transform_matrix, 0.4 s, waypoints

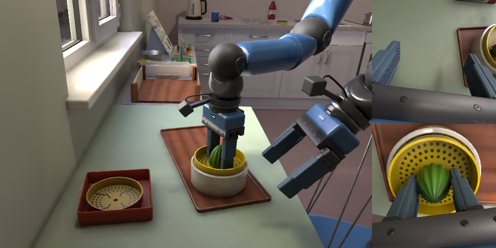R 532 116 777, 0 -1 -100, 40 -92 0, 47. L 469 300 858, 67 -5 -74, -7 -100 0, 94. Camera 675 752 1150, -9 -91 -41, -100 9 2
right matrix: 0.917 0.399 -0.001 0.532 0.399 -0.917 -0.005 0.116 -0.003 0.004 -1.000 0.777; gripper: 0.047
left matrix: 0.741 -0.069 0.668 0.469 -0.052 -0.998 -0.046 0.300 0.669 -0.001 -0.743 0.858; gripper: 0.094

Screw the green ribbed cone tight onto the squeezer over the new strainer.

right matrix: 0.970 0.242 -0.002 0.532 0.242 -0.970 -0.005 0.115 -0.003 0.004 -1.000 0.773; gripper: 0.037
